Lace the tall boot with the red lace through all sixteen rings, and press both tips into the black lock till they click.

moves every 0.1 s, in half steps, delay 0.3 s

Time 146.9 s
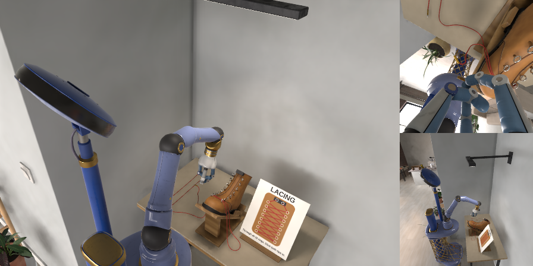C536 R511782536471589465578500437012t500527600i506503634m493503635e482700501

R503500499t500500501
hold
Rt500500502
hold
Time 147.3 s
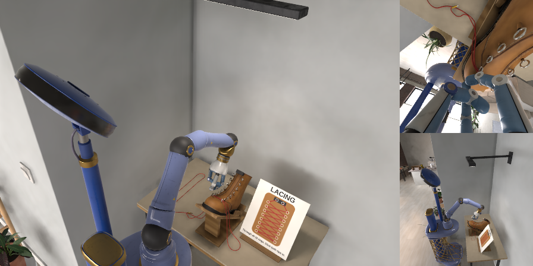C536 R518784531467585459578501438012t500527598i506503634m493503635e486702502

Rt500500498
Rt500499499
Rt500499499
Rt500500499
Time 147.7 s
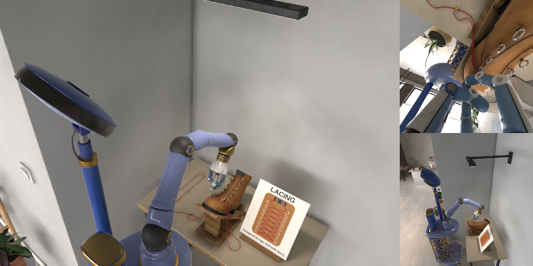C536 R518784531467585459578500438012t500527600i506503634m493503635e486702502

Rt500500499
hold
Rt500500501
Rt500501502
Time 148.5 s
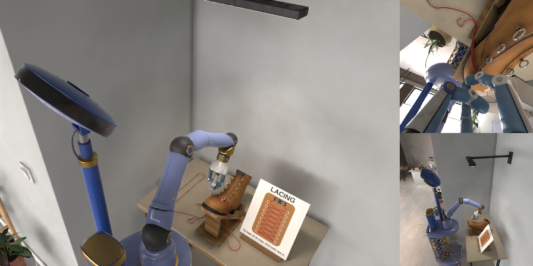C536 R518784531467585459578500438012t500527599i506503634m493503635e486702502

Rt500499499
Rt500500499
hold
hold
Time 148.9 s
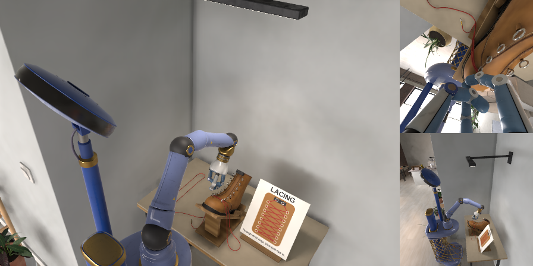C536 R518784531467585459578500438012t500527598i506503634m493503635e486702502

Rt500500501
Rt500501502
hold
hold
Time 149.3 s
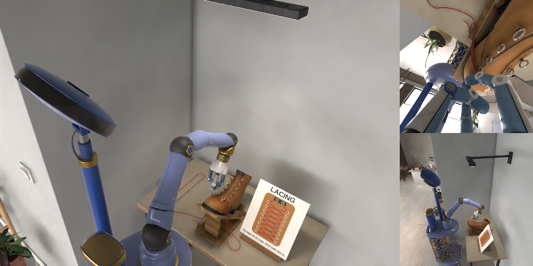C536 R518784531467585459578500438012t500527598i506503634m493503635e486702502

Rt500499499
hold
hold
Rt500500499
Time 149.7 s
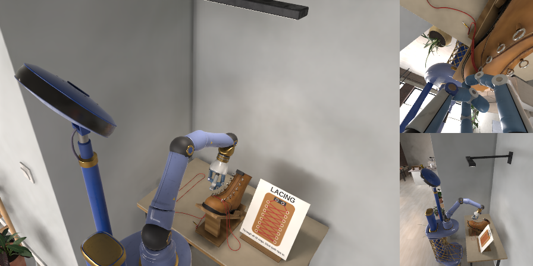C536 R518784531467585459578500438012t500528600i506503634m493503635e486702502

hold
hold
Rt500500501
hold
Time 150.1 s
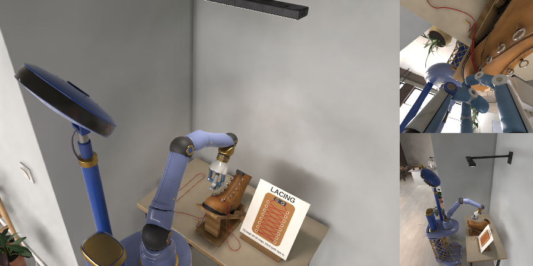C536 R518784531467585459578500438012t500527598i506503634m493503635e486702502

Rt500501502
hold
Rt500500499
Rt500499499
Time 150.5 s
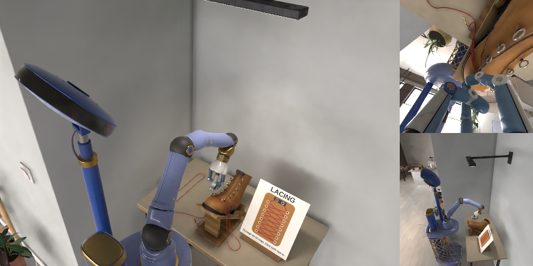C536 R518784531467585459578500438012t500527599i506503634m493503635e486702502

hold
Rt500499499
Rt500500499
hold
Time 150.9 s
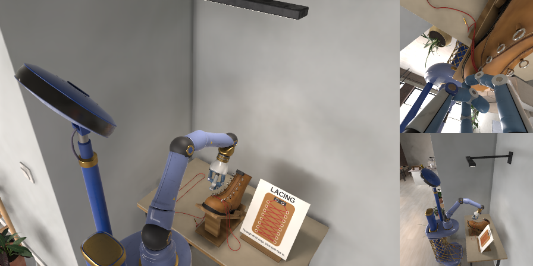C536 R518784531467585459578500438012t500527598i506503634m493503635e486702502

Rt500501501
hold
Rt500501502
hold
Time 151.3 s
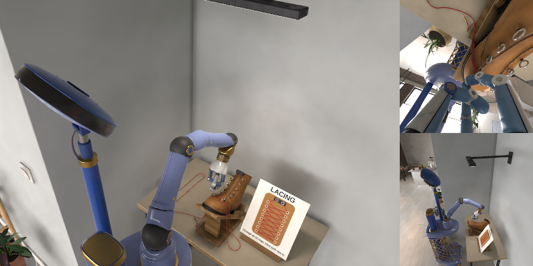C536 R518784531467585459578500438012t500527597i506503634m493503635e486702502

Rt500499499
Rt500499499
hold
Rt500500499
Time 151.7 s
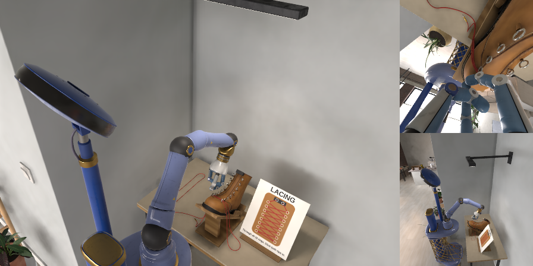C536 R518784531467585459578500438012t500528599i506503634m493503635e486702502

hold
Rt500501500
Rt500500501
Rt500500502
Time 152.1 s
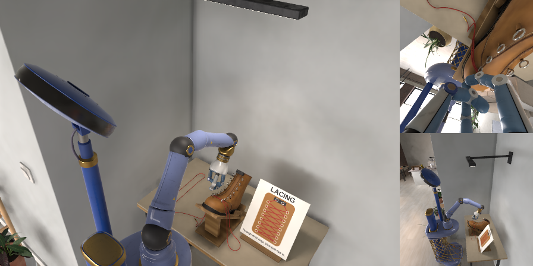C536 R518784531467585459578500438012t500527598i506503634m493503635e486702502

Rt500500502
hold
Rt500500498
Rt500499499
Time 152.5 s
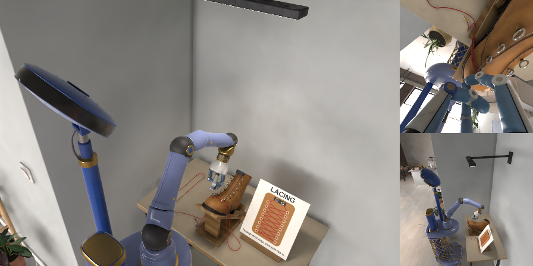C536 R518784531467585459578500438012t500527600i506503634m493503635e486702502

Rt500499499
Rt500499499
Rt500500499
hold
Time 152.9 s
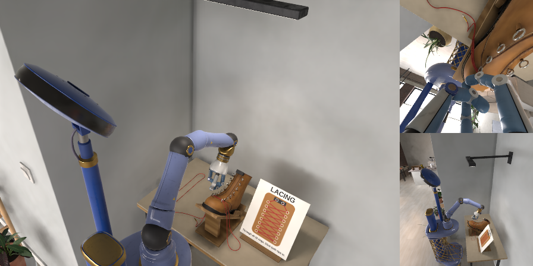C536 R518784531467585459578500438012t500527599i506503634m493503635e486702502

Rt500501501
hold
Rt500501502
hold
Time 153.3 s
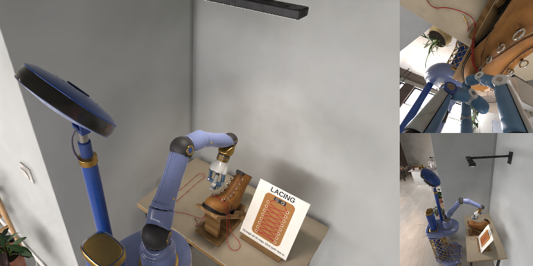C536 R518784531467585459578500438012t500527598i506503634m493503635e486702502

Rt500499499
Rt500499499
hold
Rt500500499
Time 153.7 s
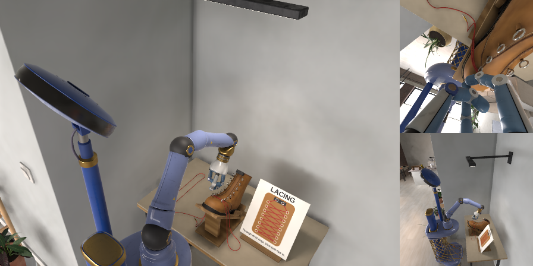C536 R518784531467585459578500438012t500528600i506503634m493503635e486702502

hold
Rt500501500
Rt500500501
Rt500500502
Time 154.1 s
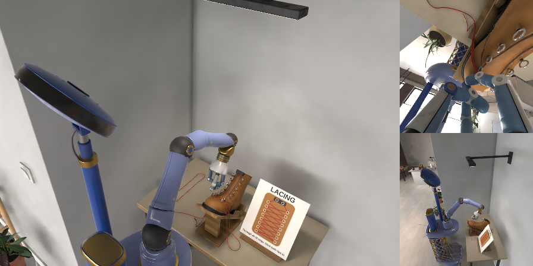C536 R518784531467585459578500438012t500527598i506503634m493503635e486702502

Rt500500502
R490498507504502495500t500479526i501500498m501500498
R469494519515508485500t500463532i505503498m496503498
R446490533529512474500t500461527i509505498m493505498
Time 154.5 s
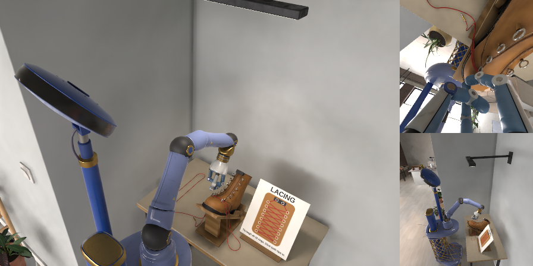C536 R518784531467585459578500438012t500527599i506503634m493503635e486702502

R426488543539516463500t500474512
R417502548543520458500i503504499
R421530544540522461500t500494502
R442558527528520471500
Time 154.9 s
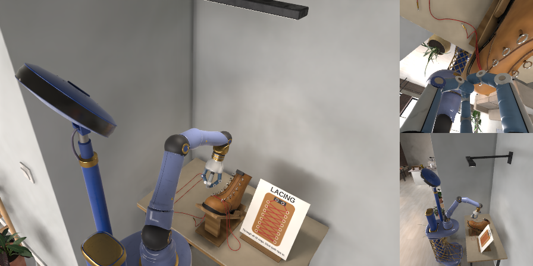C536 R511783536477594474574499433007t500493629i513506633m488506633e474692493

R469584510513516482500
R486600496503514493500
R493608490499514497500t500499500
R496606489499512497500
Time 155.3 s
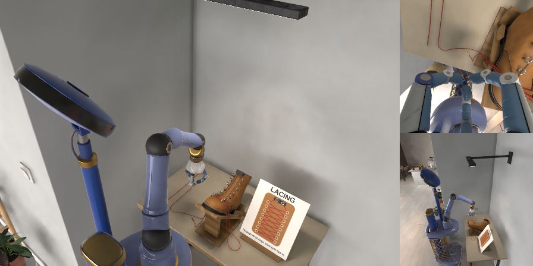C536 R497792545500600499563499422017t500484632i515508633m486508632e464687486

R496606489500512496500
R497600488499512497500
R501594483499510497500
R508582477501506498500
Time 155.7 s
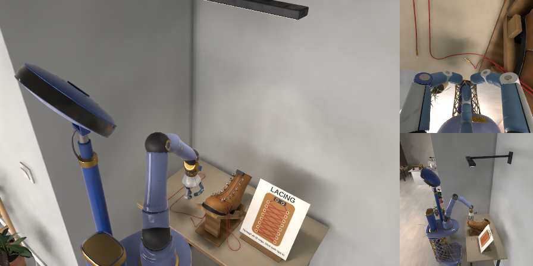C536 R495814543503600498555497417017t500483632i515509633m486508632e464695498

R515568472
R518556471500500500500
R517544472
R513532480
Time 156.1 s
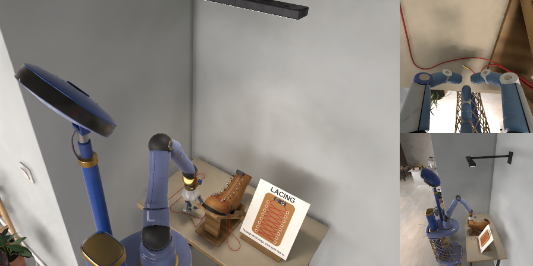C536 R497835539504600497550495413018t500483632i515509633m486508632e467704508

hold
hold
R500500500
hold
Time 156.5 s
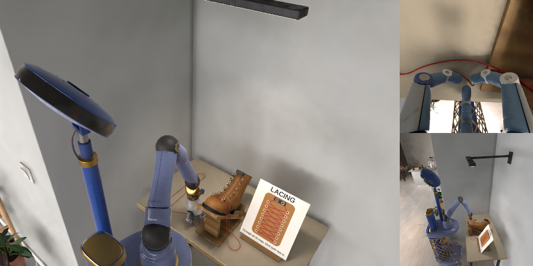C536 R499842535504600496550495413018t500483632i515509633m486508632e472707511

Rt500503502
Rt500504504
Rt500507500
Rt500510495
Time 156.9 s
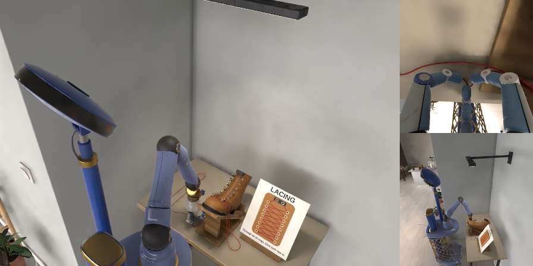C536 R499842535504600497550495413018t500483632i515509633m486508632e472707511

Rt500510495
Rt500510494
Rt500509494
Rt500509494
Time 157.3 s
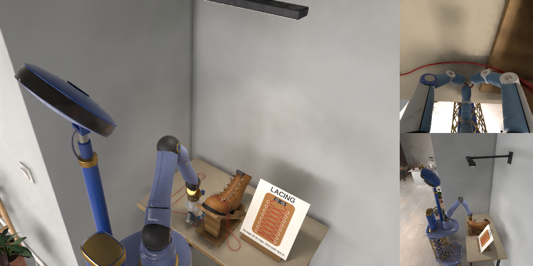C536 R499842535504600497550495413012t500492632i515509633m486508632e472707511

Rt500509493
Rt500509493
Rt500508493
Rt500508492
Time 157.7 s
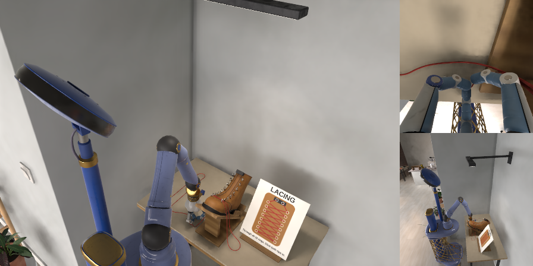C536 R499842535504600497550495413008t500503625i515509633m486508632e472707511

Rt500508492
Rt500507492
Rt500507491
Rt500506491
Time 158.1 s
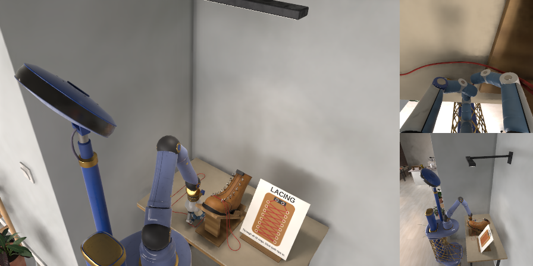C536 R499842535504600497550495413015t500514616i515509633m486508632e472707511

Rt500506492
Rt500506492
hold
hold
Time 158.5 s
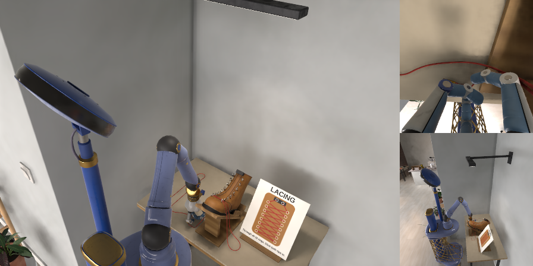C536 R499842535504600497550495413022t500523604i515509633m486508632e472707511

Rt500501499
Rt500501501
R496498498502498501500t500488517i496497500m504498500
R482498492503492503500t500461532i500500501m499500500
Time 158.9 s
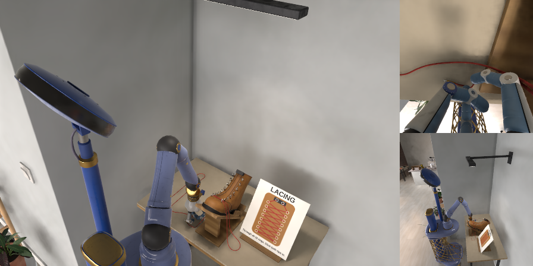C536 R499842535504600497550495413024t500527599i515509633m486508632e472707511

R465500484502488505500t500462529i501500500m499500500
R461500485504488506500i502501500m498501500
R466500487504490506500t500485505
R482500492503494503500t500492502
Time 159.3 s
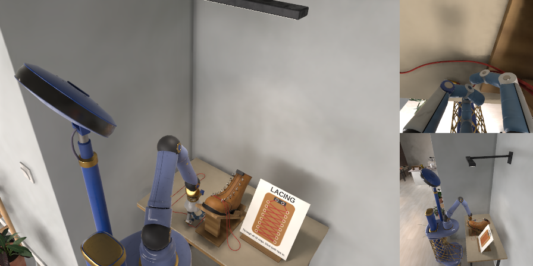C536 R496842533502600498554497416006t500498627i514508633m486508632e473706509

Rt500495501
hold
hold
Rt500500502
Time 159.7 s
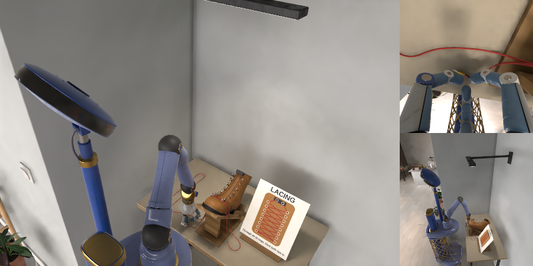C536 R491843532500600500558500419017t500483632i515508633m485508633e474704507

Rt500504504
Rt500505502
Rt500510495
Rt500510495
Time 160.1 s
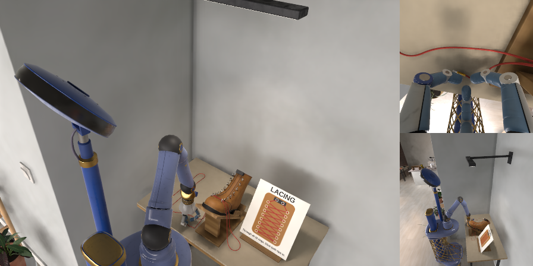C536 R491843532500600500558500419018t500483633i515508633m485508633e474704507

Rt500510495
Rt500510494
Rt500509494
Rt500509494
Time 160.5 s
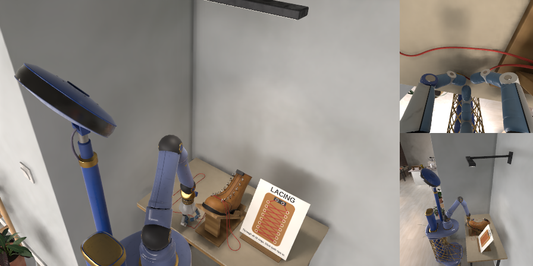C536 R491843532500600500558500419010t500494631i515508633m485508633e474704507

Rt500509493
Rt500508493
Rt500508493
Rt500508492
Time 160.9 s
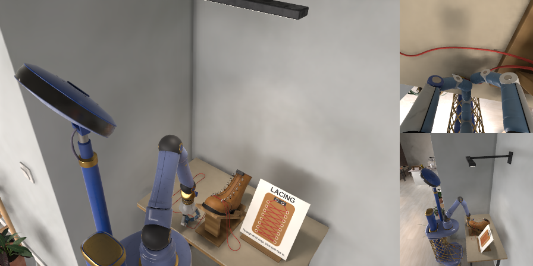C536 R491843532500600500558500419011t500506623i515508633m485508633e474704507

Rt500507492
Rt500507492
Rt500507491
Rt500506492
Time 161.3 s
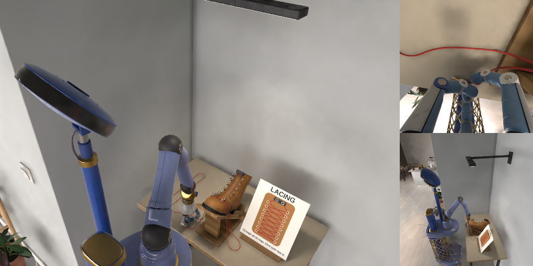C536 R491843532500600500558500419017t500516614i515508633m485508633e474704507

Rt500506492
Rt500505493
hold
hold
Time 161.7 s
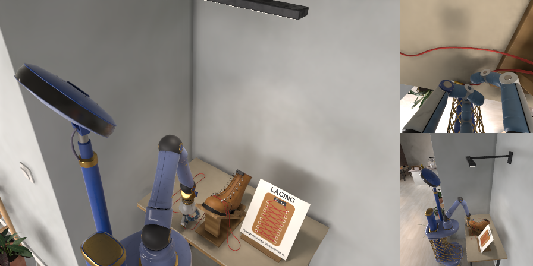C536 R491843532500600500558500419022t500523605i515508633m485508633e474704507

Rt500501500
hold
Rt500500502
Rt500500501
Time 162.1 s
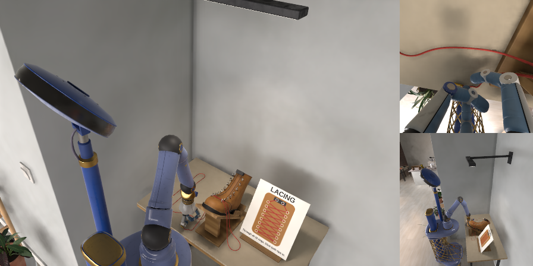C536 R491843532500600500558500419025t500527599i515508633m485508633e474704507

Rt500499499
Rt500499499
Rt500499499
Rt500500498
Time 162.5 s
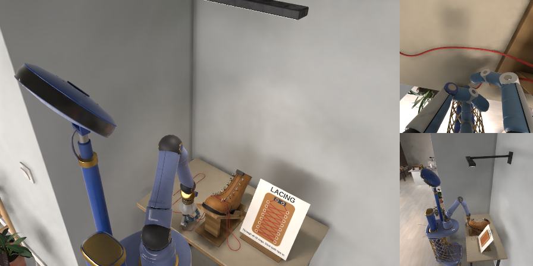C536 R491843532500600500558500419025t500528600i515508633m485508633e474704507

hold
Rt500500499
Rt500500501
hold
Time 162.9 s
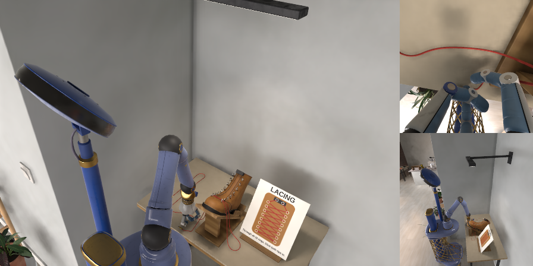C536 R491843532500600500558500419024t500527598i515508633m485508633e474704507

Rt500501502
hold
Rt500500498
Rt500499499
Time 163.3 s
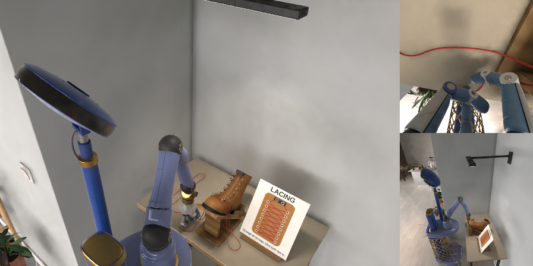C536 R491843532500600500558500419024t500527599i515508633m485508633e474704507

Rt500499499
Rt500499499
Rt500500499
hold
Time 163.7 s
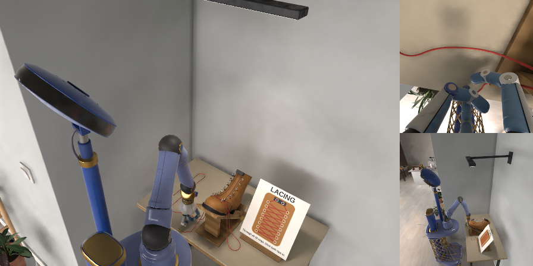C536 R491843532500600500558500419024t500527598i515508633m485508633e474704507

Rt500501501
Rt500501502
hold
hold
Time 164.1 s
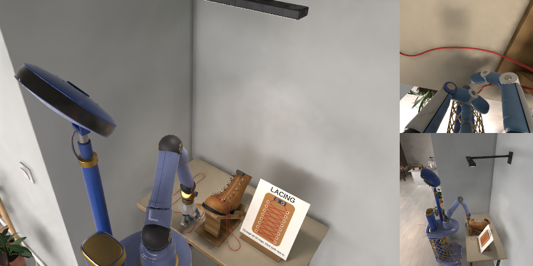C536 R491843532500600500558500419024t500527597i515508633m485508633e474704507

Rt500499499
hold
hold
Rt500500499
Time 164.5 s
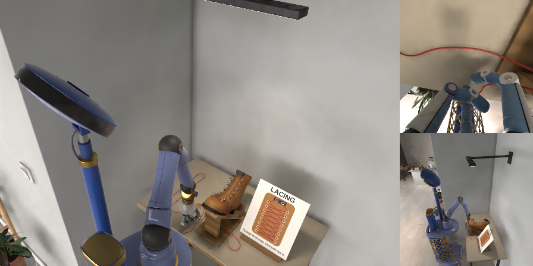C536 R491843532500600500558500419025t500528599i515508633m485508633e474704507

hold
hold
Rt500500501
Rt500500502
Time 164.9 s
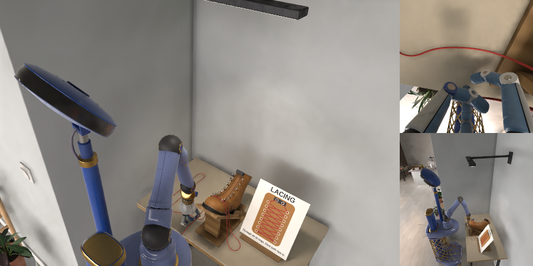C536 R491843532500600500558500419024t500527598i515508633m485508633e474704507

Rt500501502
hold
Rt500500498
Rt500499499
